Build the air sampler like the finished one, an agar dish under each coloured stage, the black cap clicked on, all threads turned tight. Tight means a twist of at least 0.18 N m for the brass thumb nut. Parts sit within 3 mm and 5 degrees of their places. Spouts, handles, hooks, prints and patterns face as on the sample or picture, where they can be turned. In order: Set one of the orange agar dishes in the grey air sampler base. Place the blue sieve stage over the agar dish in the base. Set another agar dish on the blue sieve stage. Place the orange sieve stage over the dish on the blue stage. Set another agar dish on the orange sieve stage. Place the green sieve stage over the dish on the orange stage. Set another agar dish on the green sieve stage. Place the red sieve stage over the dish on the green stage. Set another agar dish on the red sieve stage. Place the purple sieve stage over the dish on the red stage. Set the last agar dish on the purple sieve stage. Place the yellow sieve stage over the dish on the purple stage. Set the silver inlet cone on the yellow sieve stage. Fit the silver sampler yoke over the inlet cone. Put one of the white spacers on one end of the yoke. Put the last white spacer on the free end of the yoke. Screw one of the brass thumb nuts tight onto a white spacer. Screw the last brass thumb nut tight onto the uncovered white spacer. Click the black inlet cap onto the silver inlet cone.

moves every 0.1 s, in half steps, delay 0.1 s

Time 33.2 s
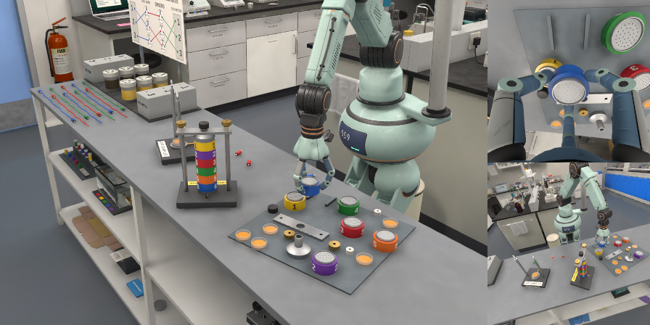C526 R539677579500600499530499405055t500465646i530518646m468519646e570549629

R433482590503516500500
R433490590501516501500
R431494589501516501500
R434496589503516500500
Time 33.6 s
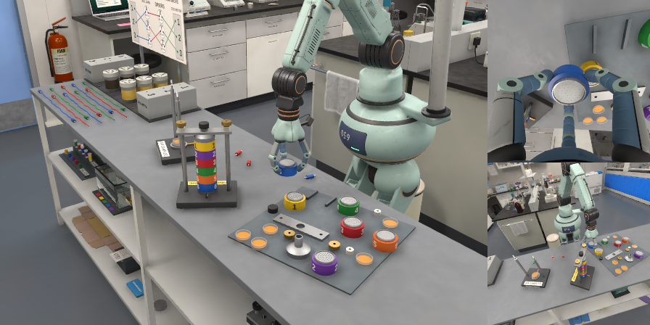C526 R525674599500600499518499402055t500465646i530518646m468519646e563545640

R433496590500518500500
R433496590500518500500
R433498590501516501500
R433500590501516501500
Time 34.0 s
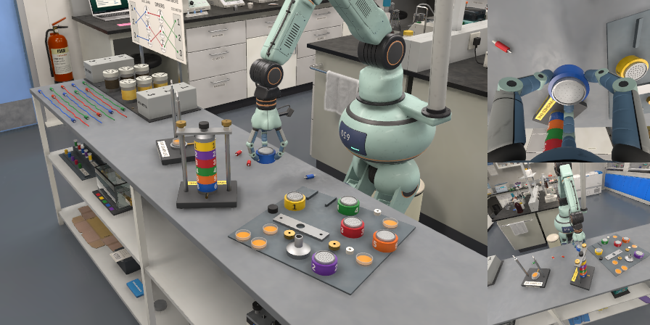C526 R510673618500600499505499400055t500465646i530518646m468519646e557545650

R433498588501518501500
R431498589501518501500
R431500589501518501500
R433500590503520500500
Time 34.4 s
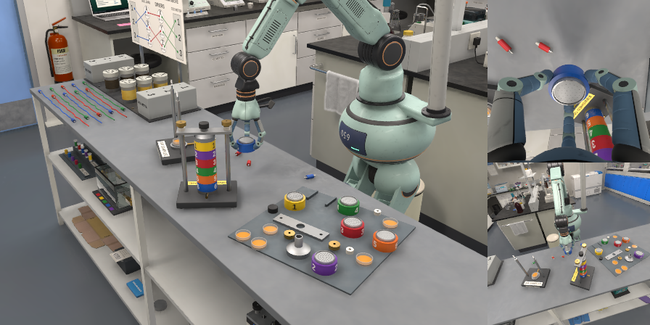C526 R495673638500600499492499400055t500465646i530518646m468519646e550547660

R436498593500520500500
R438500593500520500500
R434500592501520501500
R430502585501518501500
